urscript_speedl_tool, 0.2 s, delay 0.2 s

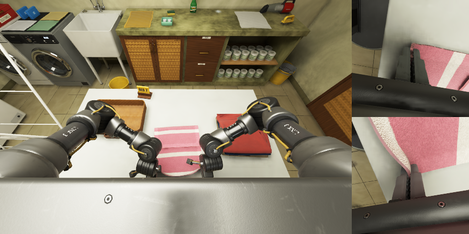R 149 764 136, 0 100 5, -6 -5 100, 3. L -116 764 120, 0 100 5, -6 -5 100, 3. Base. Head 0 58. Camera 790, 0 85 53, 100 0 0

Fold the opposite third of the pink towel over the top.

speedl(in_tool([0.002, 0.051, -0.072, 0.06, 0.02, 0.02]), a=5) # right
rq_move(255) # right
speedl(in_tool([0.001, 0.051, -0.074, 0.06, 0.00, 0.00]), a=5) # left
rq_move(255) # left
set_base([0.000, 0.000, 0.00])
set_head([0.00, 0.00])
